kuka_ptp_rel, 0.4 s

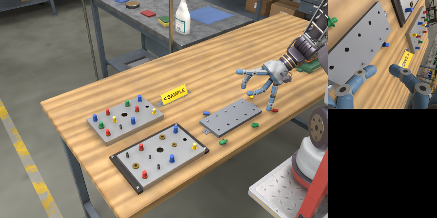R joints 38 10 143 -121 -61 39, 622 -20 118, 32 70 -63, 41 50 76, 126, tips 18 -103 128, 18 105 127, -18 18 147, -18 -18 146. Torso joints 383. Camera 73 761 757, 64 -46 -62, -59 -80 -2

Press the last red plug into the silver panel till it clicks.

PTP_REL {A1 10.87, A2 3.99, A3 -0.75, A4 -2.09, A5 -4.02, A6 18.06}
SET_thumb({thumb_x 0.0, thumb_y 1.4, thumb_z 0.7})
